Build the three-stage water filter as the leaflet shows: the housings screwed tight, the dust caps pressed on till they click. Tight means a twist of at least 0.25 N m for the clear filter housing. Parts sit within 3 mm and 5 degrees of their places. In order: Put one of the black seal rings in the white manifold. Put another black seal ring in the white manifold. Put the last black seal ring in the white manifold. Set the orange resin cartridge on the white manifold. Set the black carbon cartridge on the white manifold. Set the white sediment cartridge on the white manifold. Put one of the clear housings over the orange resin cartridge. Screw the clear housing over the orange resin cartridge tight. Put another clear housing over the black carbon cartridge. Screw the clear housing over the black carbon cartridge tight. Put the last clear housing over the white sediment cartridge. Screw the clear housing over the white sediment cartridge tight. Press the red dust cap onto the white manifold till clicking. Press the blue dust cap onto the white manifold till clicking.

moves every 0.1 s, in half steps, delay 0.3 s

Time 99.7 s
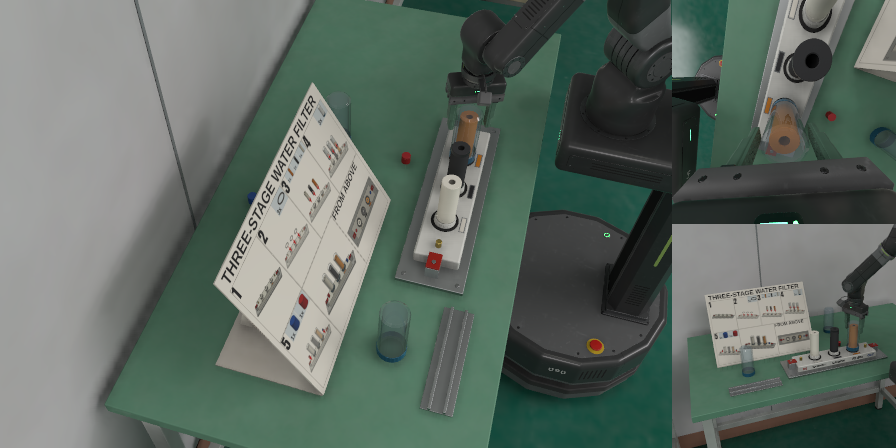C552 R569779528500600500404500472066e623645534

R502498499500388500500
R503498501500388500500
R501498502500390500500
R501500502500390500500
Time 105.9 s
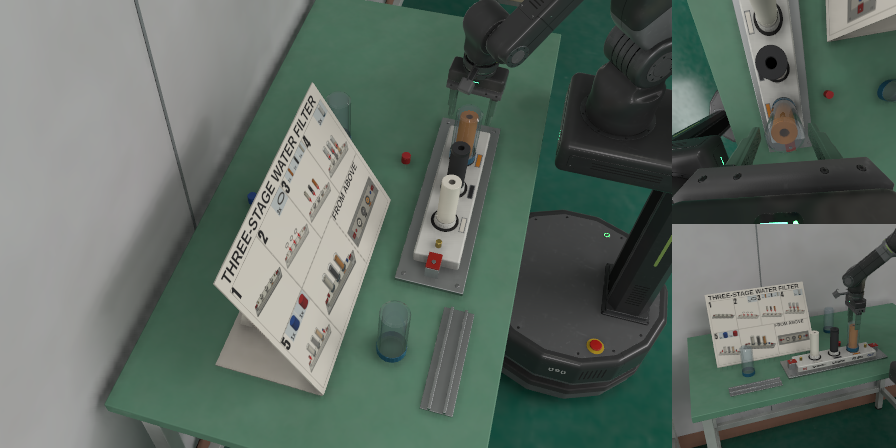C552 R568769527497600499406497534067e633642538

R457488402502428524504
R460492408504426520500
R463494413506426519507
R465496416510426518500
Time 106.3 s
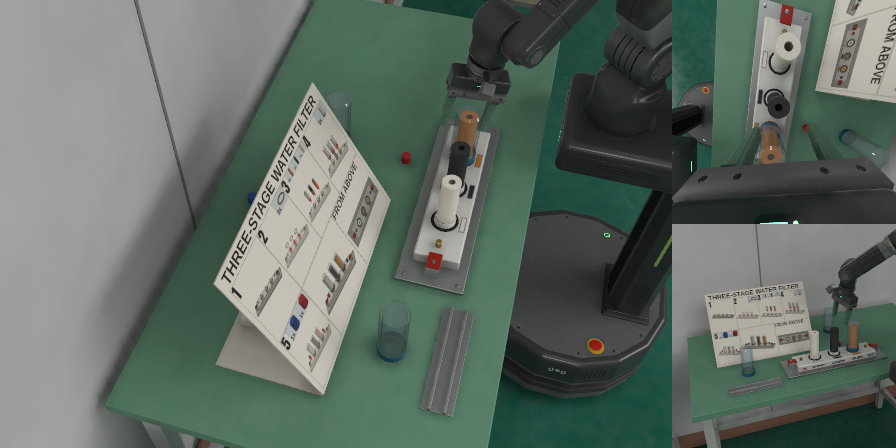C552 R560763507481598491402480491067e634642534

R466496418511428517500
R468498422513428516500
R469500423515426515505
R471500422517426514500
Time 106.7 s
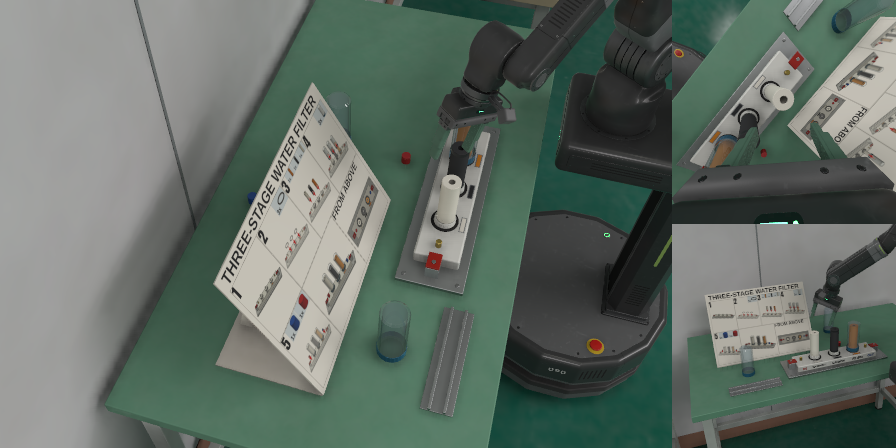C552 R552762488474595485425471440074e629645526

R471502422516428512500
R472502424516428512500
R472502424516428512500
R471504422515426510500
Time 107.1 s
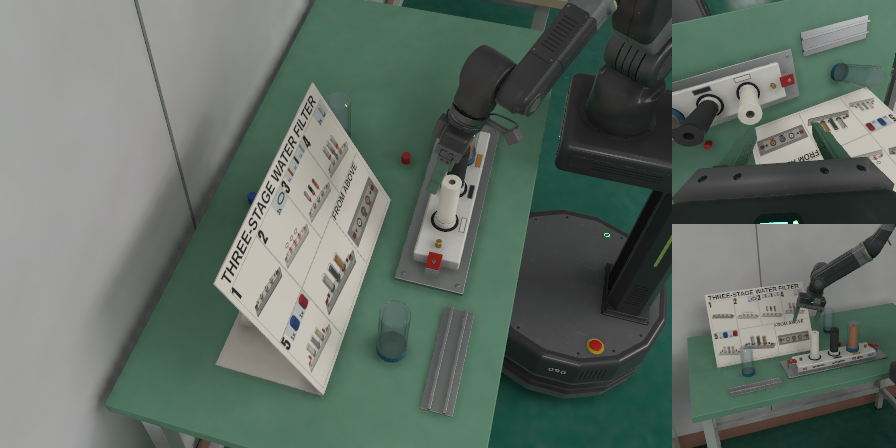C552 R544762469474595482477475406079e622649517

R470508421516426509500
R470508421515426510500
R470510416512426509500
R468514413509426509500
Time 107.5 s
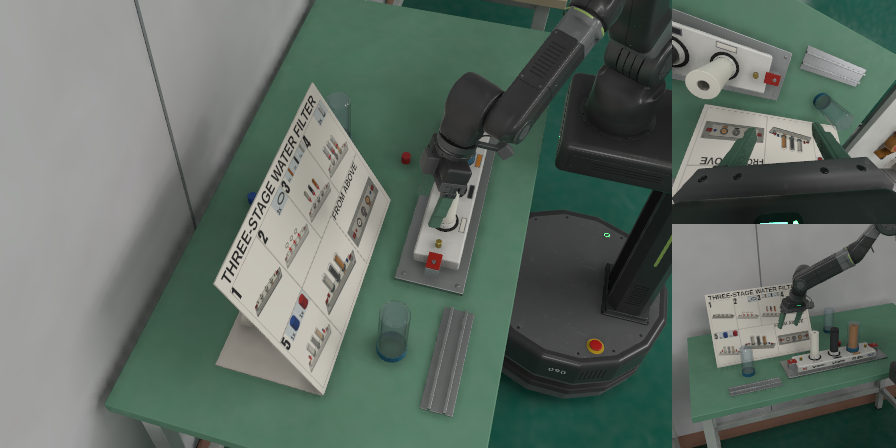C552 R539763454477595480525486404079e615656507

R467520406508428507500
R466526405506430506500
R471532415501438506500
R480534443497456504500
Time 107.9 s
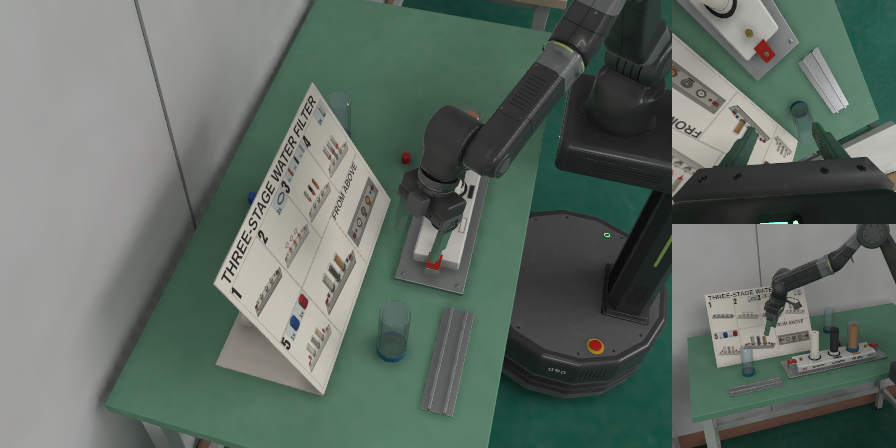C552 R532766435482596477572497431079e607667495

R491526471496474502500
R497512490
R502502499
R503498501500500500500
